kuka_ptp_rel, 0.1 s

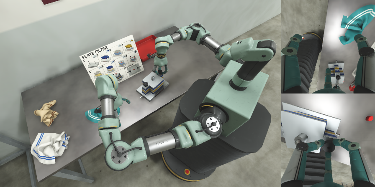R joints 92 25 -84 104 -126 118 -30, 467 -78 132, 0 -1 -100, -35 -94 1, 26, tips 0 -19 146, 19 12 145, -18 11 146. L joints 108 62 -92 105 -123 127 21, 448 362 210, 0 0 -100, 93 38 0, 142, tips 0 82 147, 71 -41 147, -71 -41 147. Torso joints 350. Base. Camera 83 548 913, 39 -41 -82, -77 -63 -5

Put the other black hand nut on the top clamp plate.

R: PTP_REL {A1 -0.28, A2 -0.04, A3 0.56, A4 -0.08, A5 -0.52, A6 0.69, A7 3.72}
R: GRIP(11.6)
